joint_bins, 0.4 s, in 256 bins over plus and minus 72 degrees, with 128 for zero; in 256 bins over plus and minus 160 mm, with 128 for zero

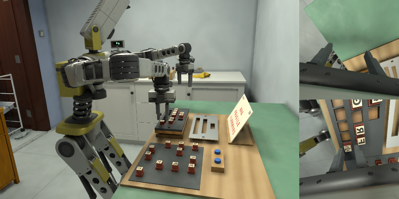R joints 101 34 -104 115 -85 80 -7, 375 -97 95, 0 0 -100, 100 -6 0, 26. L joints 86 60 -75 96 89 -102 80, 455 324 153, 0 0 -100, 70 -71 0, 80. Torso joints 378. Base. Camera 505 -1027 448, -19 94 -28, 98 18 -5

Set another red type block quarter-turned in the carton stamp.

127 138 133 112 130 135 40 64 128 128 128 128 128 128 128 185 128 128 128 128
